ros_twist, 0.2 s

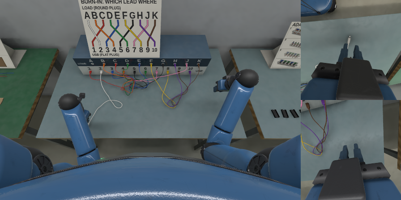R 502 -367 161, 38 0 -93, 0 -100 0, 21. L 354 365 70, -1 15 -99, 26 96 14, 21. Base. Head 0 62. Camera 94 0 803, 47 0 -88, 0 -100 0

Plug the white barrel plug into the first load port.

right_twist: {linear: {x: 0.000, y: 0.000, z: 0.000}, angular: {x: 0.00, y: 0.00, z: 0.00}}
right_gripper: {position: 0.021}
left_twist: {linear: {x: -0.007, y: 0.003, z: 0.000}, angular: {x: 0.00, y: 0.01, z: 0.04}}
left_gripper: {position: 0.021}
cmd_vel: {linear: {x: 0.000, y: 0.000}, angular: {z: 0.00}}
head: {pan: 0.00, tilt: 0.00}
